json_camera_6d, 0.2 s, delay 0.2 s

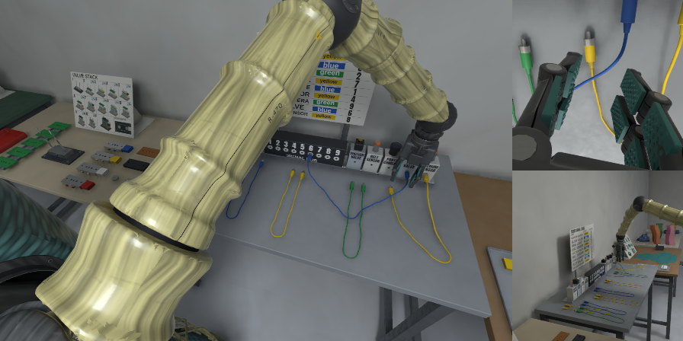R 489 19 814, 6 70 71, 82 36 -43, 42. Base. Camera 722, -7 -71 -70
{"arm": {"position": [0.489, 0.019, 0.814], "rotation": [0.563, -0.613, 0.554, 0.824, 0.365, -0.434], "gripper": 0.042}, "base": [0.000, 0.000, 0.000]}

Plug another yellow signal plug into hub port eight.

{"arm": {"position": [0.482, 0.020, 0.814], "rotation": [0.574, -0.603, 0.554, 0.817, 0.374, -0.440], "gripper": 0.042}, "base": [0.000, 0.000, 0.000]}
